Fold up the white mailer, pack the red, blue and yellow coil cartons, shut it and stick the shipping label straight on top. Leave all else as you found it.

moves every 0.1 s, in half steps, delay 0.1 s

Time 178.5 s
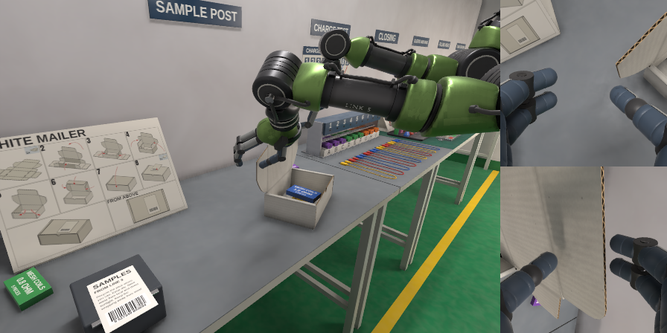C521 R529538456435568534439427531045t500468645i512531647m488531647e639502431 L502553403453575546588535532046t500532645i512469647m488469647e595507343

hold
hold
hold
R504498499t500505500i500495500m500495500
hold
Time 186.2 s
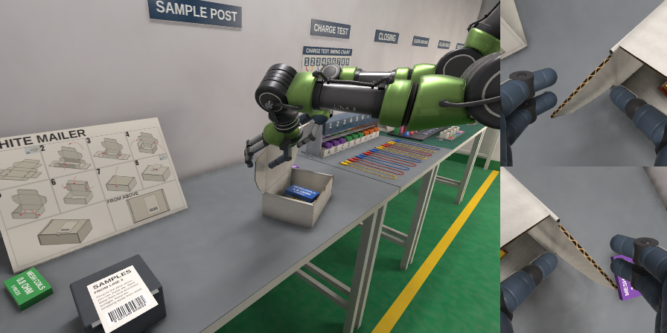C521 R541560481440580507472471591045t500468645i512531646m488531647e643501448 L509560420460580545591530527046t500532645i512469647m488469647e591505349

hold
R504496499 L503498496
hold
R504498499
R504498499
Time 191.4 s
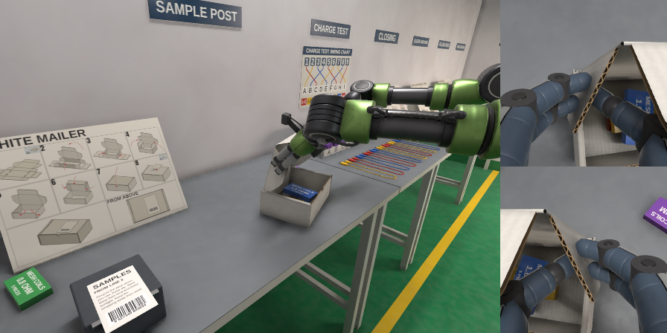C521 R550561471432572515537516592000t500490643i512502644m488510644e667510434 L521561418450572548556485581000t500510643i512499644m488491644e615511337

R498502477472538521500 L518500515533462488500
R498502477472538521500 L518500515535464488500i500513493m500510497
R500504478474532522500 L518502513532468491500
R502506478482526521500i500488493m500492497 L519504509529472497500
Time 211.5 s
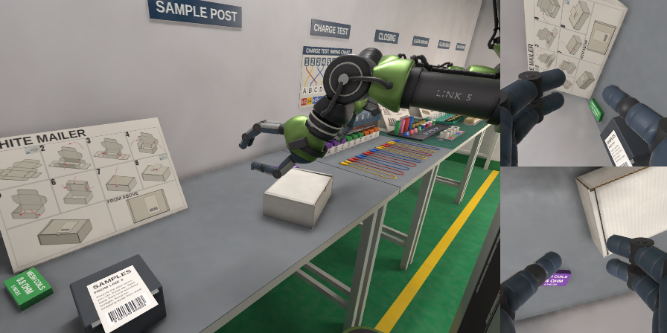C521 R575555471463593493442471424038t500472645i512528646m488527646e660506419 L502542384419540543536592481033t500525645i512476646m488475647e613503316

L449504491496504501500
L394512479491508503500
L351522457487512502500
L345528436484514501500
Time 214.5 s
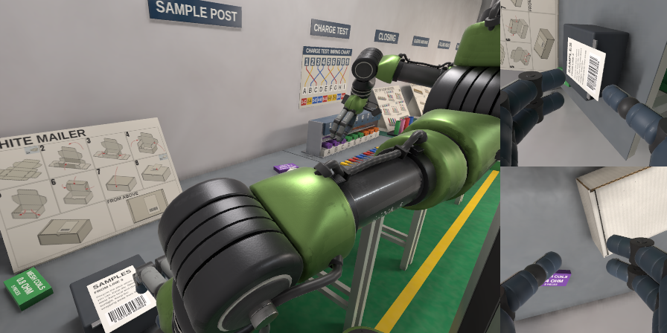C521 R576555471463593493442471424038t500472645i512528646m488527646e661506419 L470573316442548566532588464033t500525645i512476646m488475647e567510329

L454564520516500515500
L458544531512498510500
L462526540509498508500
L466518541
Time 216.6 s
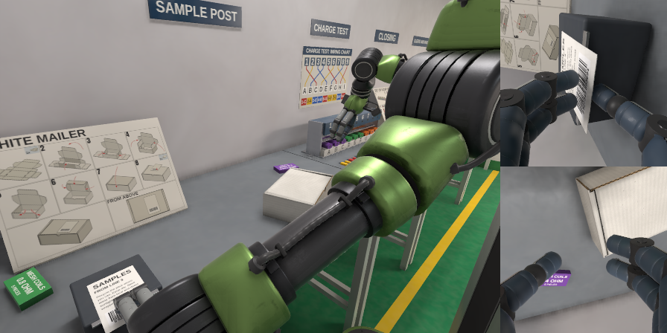C521 R575555471463593493442471424038t500472645i512528646m488527646e661506419 L458585324437534570522594475009t500515645i512488647m488488647e555507324

Lt500496500i500505500m500506500
Lt500496500i500505500
Lt500496500
Lt500498499i500502499m500503498
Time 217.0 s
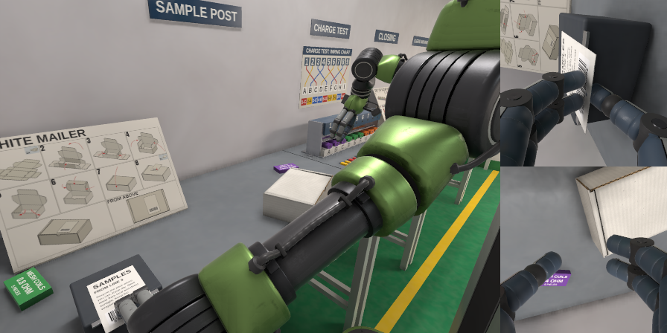C521 R575555471463593493442471424038t500472645i512528646m488527646e661506419 L458585324437534570522594475000t500511645i512493647m488494647e555507324

Lt500494497i500504498m500506497
Lt500490495i500507496m500509496
hold
Li500508496m500510496
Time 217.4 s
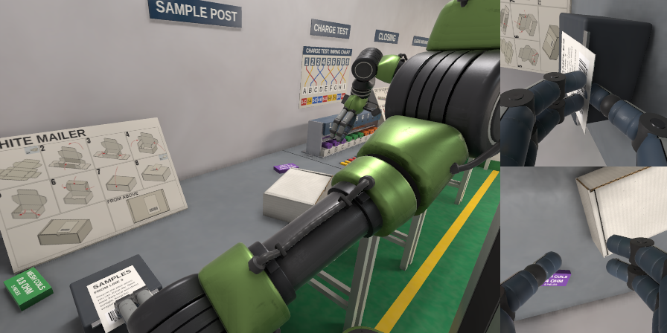C521 R575555471463593493442471424038t500472645i512528646m488527646e661506419 L458585324437534570522594475000t500509645i512494647m488494647e555507324

hold
Lm500509496
hold
hold
hold
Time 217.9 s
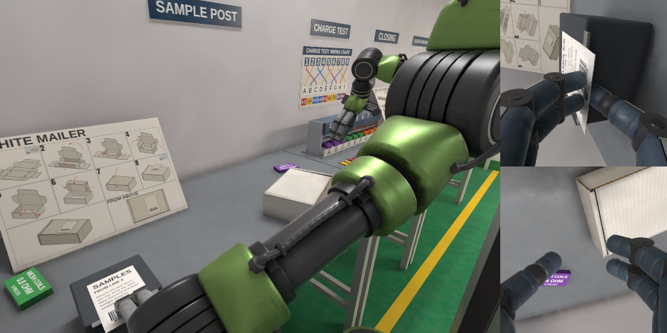C521 R575555471463593493442471424038t500472645i512528646m488527646e661506419 L458585324437534570522594475000t500509645i512494646m488495647e555507324

hold
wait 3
R444498517493494507500 L510486492
R387498533481488515500 L517472483
R336506544466480518500 L528454470
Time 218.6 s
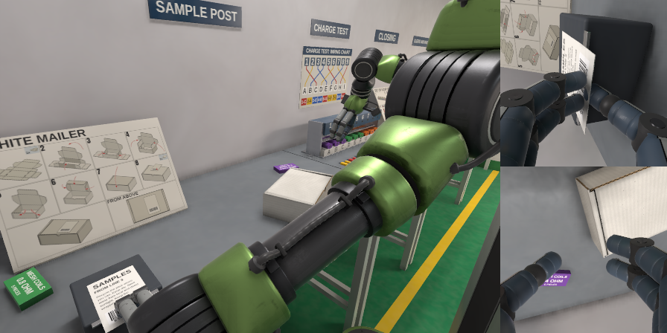C521 R572555472462592491443469424039t500472645i512528646m488527646e655508422 L458584324437534570522594475000t500508645i512495646m488495647e557507324

R326520540448474519500 L535438464
R360550512424468515500 L539428462
R406572481411464511500 L542418459498500500500
R456560472428472507500 L537400462496500497500
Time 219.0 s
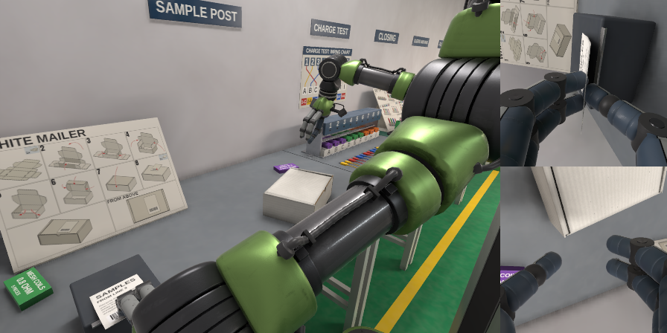C521 R548559476457583465456447428039t500472645i512528646m488527646e634511434 L462576319437534570523594474000t500508644i512495646m488495646e562509326

R485534479457484504500 L532384471495500495500
L511376496492500490500
L485384528490498486500
L452416577491496484500
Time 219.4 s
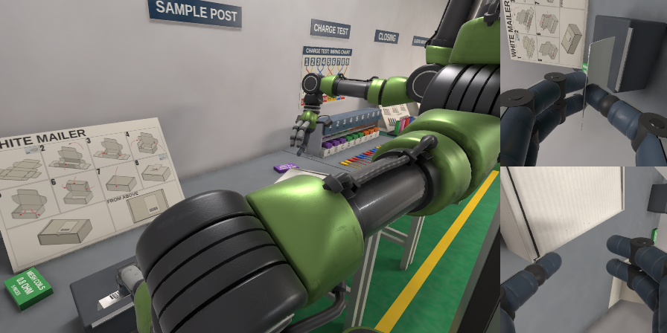C521 R542566472461566436466425444039t500472645i512528646m488527646e624510443 L467557314438539568526592471000t500508644i512495646m488496646e568510329

L428452619491494484500
L422480653490492486500
L430494668490490486500
L446498677490488490500
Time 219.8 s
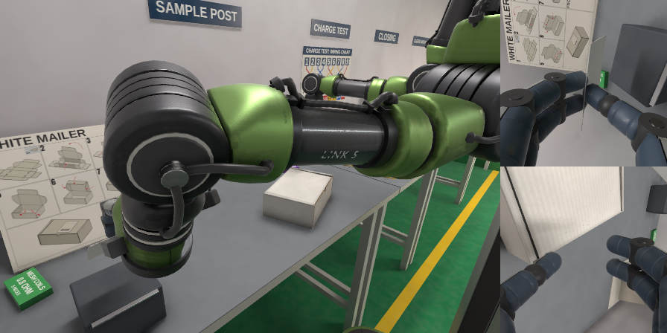C521 R542566472461566435466425444039t500472645i512528646m488527646e623510443 L456550333440549563536587467000t500508644i512495646m488496646e564510332

L462498680491488492500
L479500685491488494500
L495500686491488496500
L516504686492488497500
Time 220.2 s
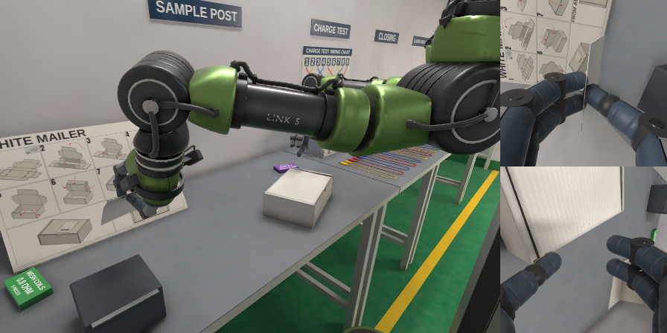C521 R542566472461566436466425444039t500472645i512528646m488527646e624510443 L450550358439555557542584465000t500508644i512495646m488496646e563509336

L532504684492488499500
L551506680494490501500
L567506674495490503500
L584508665497490506500
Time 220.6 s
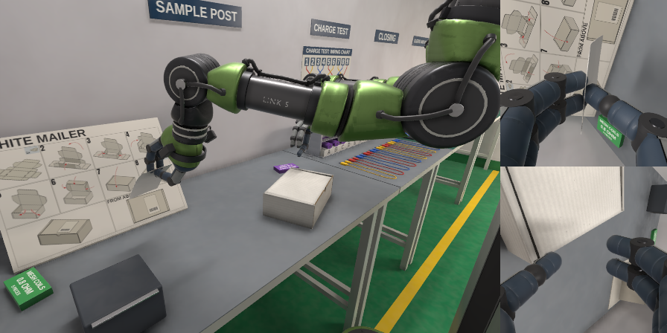C521 R542566472461566436466425444039t500472645i512528646m488527646e624510443 L454551391435559548546581463000t500508644i512495646m488496646e565510344

L598508658497490506500
L612510648499490506500
L622510637499490508500
L634512625501492508500
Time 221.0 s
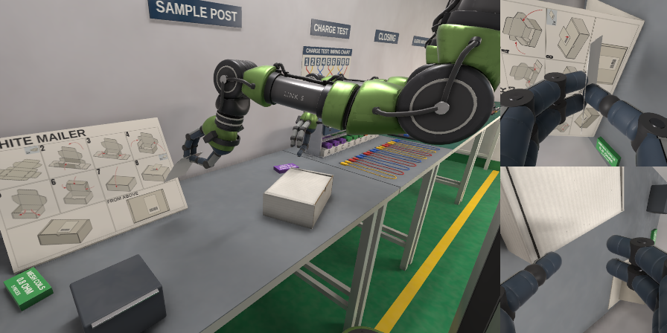C521 R542566472461566436466425444039t500472645i512528646m488527646e624511443 L467552414431558544546581464000t500508644i512495646m488496646e568510346

L646514613502492511500
L658514597504492511500
L666516582506494511500
L673516565508494512500
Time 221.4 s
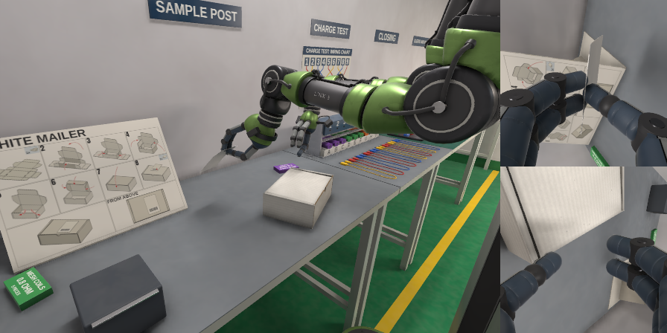C521 R542566472461566435466425444039t500472645i512528646m488527646e624510443 L489555433426554540543584467000t500508644i512495646m488496646e574510347

L678518550510496512500
L682520528512496512500
R500498498 L683522510514498513500
L683526486516498511500
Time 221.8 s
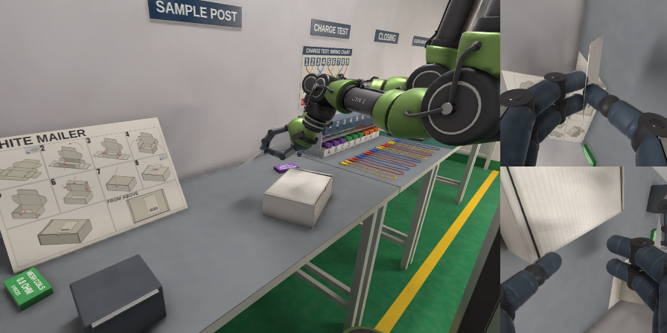C521 R542566472461566435466425444039t500472645i512528646m488527646e624510443 L521558443420545539537589473000t500508644i512495646m488496646e580511341

L672526470516500511500
L623520469
L567510477
L522504490
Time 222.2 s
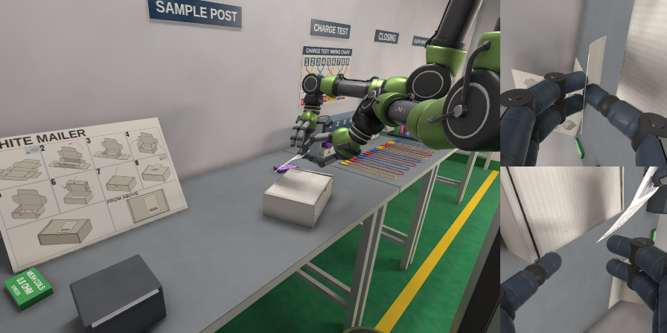C521 R542566472461566435466425444039t500472645i512528646m488527646e623510443 L545561440418538542532592480000t500508644i512495646m488496646e581511335

hold
hold
hold
hold
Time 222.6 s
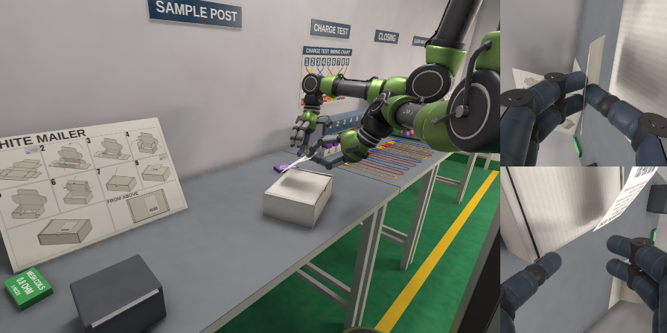C521 R542566472461566435466425444039t500472645i512528646m488527646e623510443 L547562439418538542532593480000t500508644i512495646m488496646e581511334

hold
R503498496 L503498496
hold
R501498496
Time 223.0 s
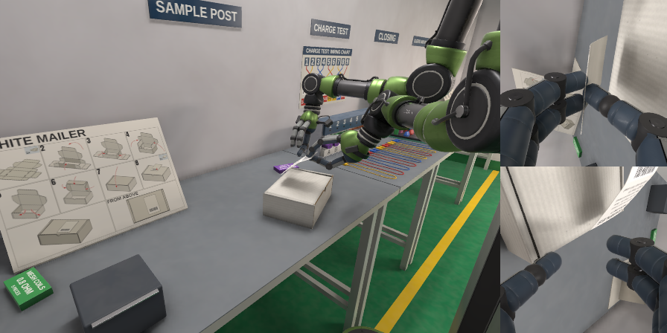C521 R542566472461566435466425444039t500472645i512528646m488527646e623510443 L547562439418538543532593480000t500508644i512495646m488496646e581511334

hold
hold
hold
R489502472 L501520496504502499500
R475508447 L499540496
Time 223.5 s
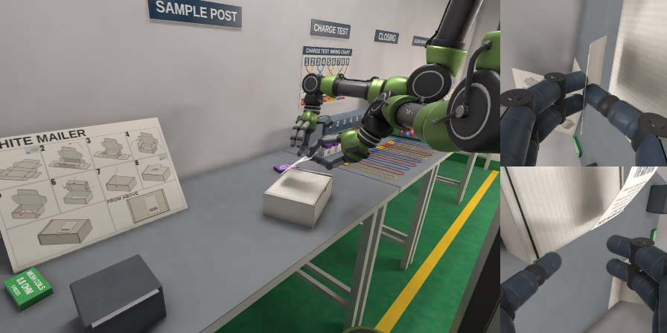C521 R542566471461566435466425444039t500472645i512528646m488527646e624511443 L547562439418538543532593480000t500508644i512495646m488496646e581511334

R463512422 L499548494504502499500
R458514415 L501542494503502496500
R458516415500502502500 L509536494496502487500
R461518420 L516534491488502478500
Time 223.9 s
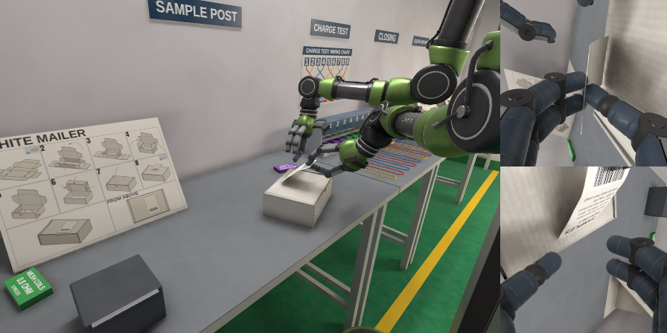C521 R535568459461566436466425444039t500472645i512528646m488527646e624511440 L547569439419539544534592481000t500508644i512495646m488496646e581511334

R468520429 L518534491482500466500
R472524440 L516536493479500460500
R477526449 L509540495475500455500
R481528456 L502540498475500455500
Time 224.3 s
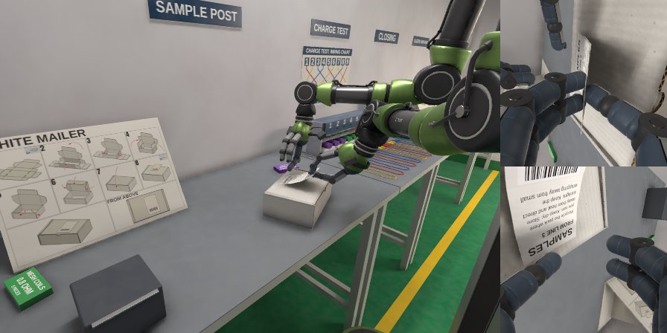C521 R530572449460565436466424444039t500472645i512528646m488527646e624511439 L550576437429559539551581472000t500508644i512495646m488496646e581511336

R487526469 L500528500482500466500
R495526483 L500514500489500480500
R499522494
R502520498
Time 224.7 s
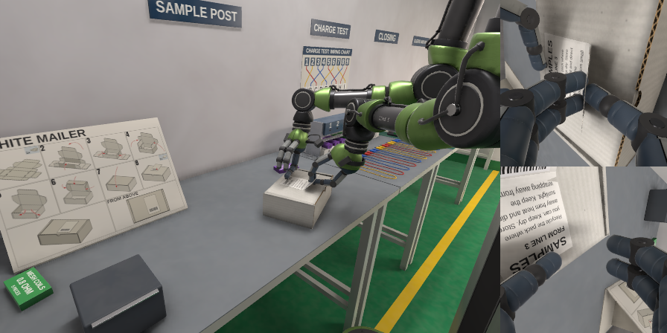C521 R528576445460565436466424444039t500472645i512528646m488527646e623511439 L550580437438571534562570466000t500508644i512495646m488496646e581511340

R502514498
Rt500498501
hold
Rt500494502
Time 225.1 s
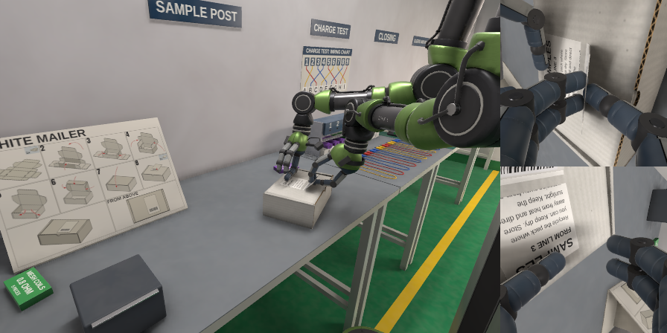C521 R528578445460566436466424444035t500476644i512528646m488527646e623511439 L550580437439572533563570465000t500508645i512495646m488496646e581511340

Rt500493502
Rt500492502
Rt500491502 Lt500499500i500496500m500496500
Rt500490502 Lt500499500
Lt500500499
Rt500489502 Lt500500499i500496500m500496500
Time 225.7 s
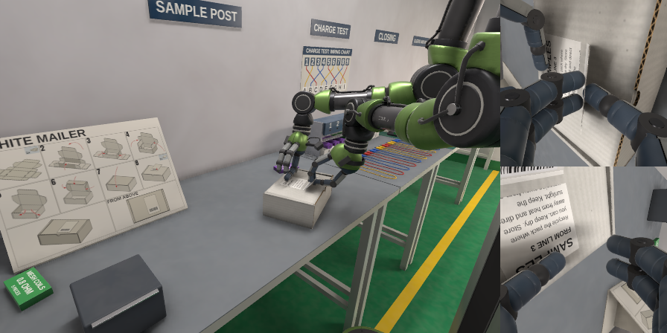C521 R528578445460566436466425444035t500475645i512528646m488527646e623511439 L550580437439572533563570465000t500508645i512492646m488493646e581511340

Rt500488502 Lt500500499m500496500
Rt500487502 Lt500499500i500496500m500496500
Li500495500m500495500
Rt500486502 Li500495501m500494501
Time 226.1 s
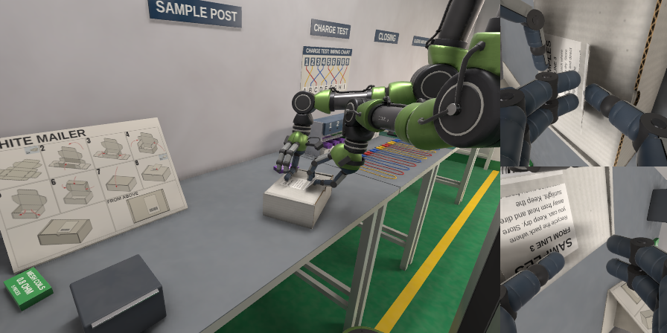C521 R528578445460566436466425444036t500474645i512528646m488527646e623511439 L550580437439572533563570465003t500509644i512488646m488488646e581511341

Rt500486503 Li500494501m500494501
Rt500486503 Li500494501m500494501
Rt500485503 Li500494501m500494501
Li500494501m500494501
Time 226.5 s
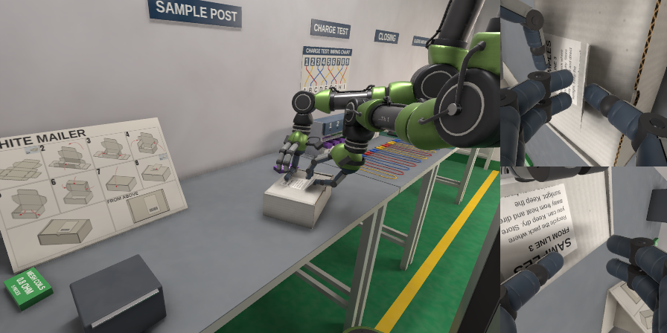C521 R528578445460566436466424444037t500473645i512528646m488527646e623511439 L550580437439572534563570465010t500509645i512482647m488482647e581511340

Rt500484502 Li500494501m500494501
Li500495500m500494500
Rt500484502 Li500495500m500495500
Rt500483502 Li500495500m500495500
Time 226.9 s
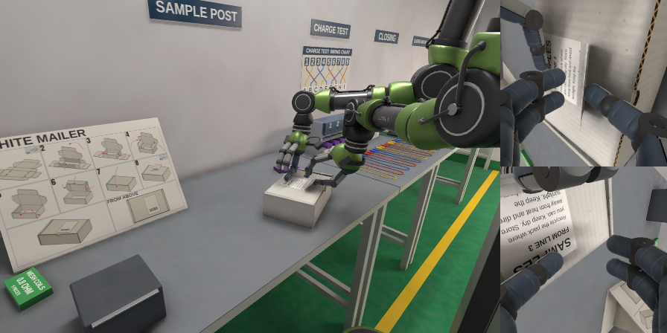C521 R528577445460566436466424444037t500473645i512528646m488527646e623511439 L550580437439572534563570465016t500508645i512475648m488475648e581511340

L500500500i500495500m500496500
L498500500
Rt500482502
hold
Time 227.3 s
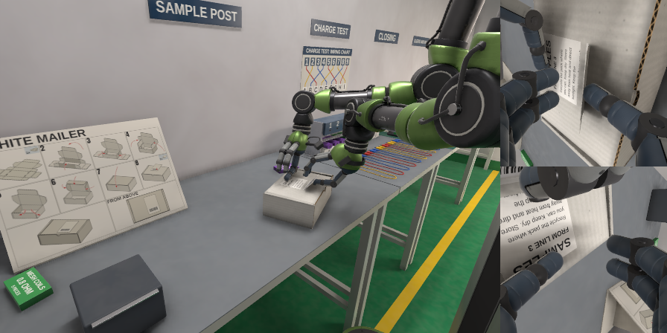C521 R528577445460566436466424444037t500473645i512528646m488527646e623511439 L550580437439572534563570465021t500508644i512470648m488471648e581511341

hold
Rt500481501 L511498494
L525498486
L536496480
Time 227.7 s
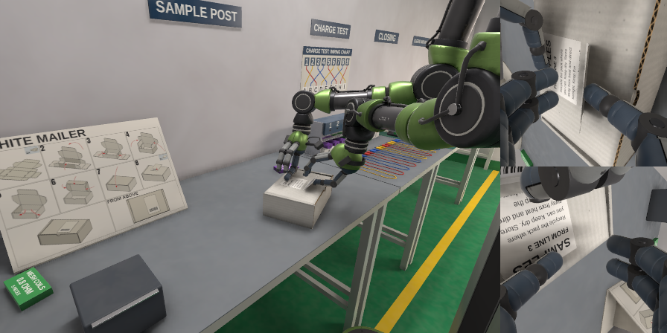C521 R528577445460565436466424444038t500473645i512528646m488527646e623511439 L551580437439572533563570465022t500509645i512470648m488470648e581511340

Rt500480502 L543492477
L547490474
Rt500479502 L549490474
Rt500479502 L538492478
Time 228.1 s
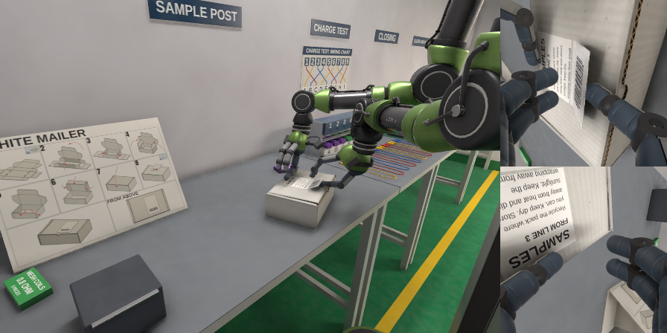C521 R528577445460566436465425444037t500473645i512528646m488527646e623511439 L556580434439571534563570466023t500510646i512470648m488470648e581511338

Rt500478502
hold
Lm500499499
Li500499499
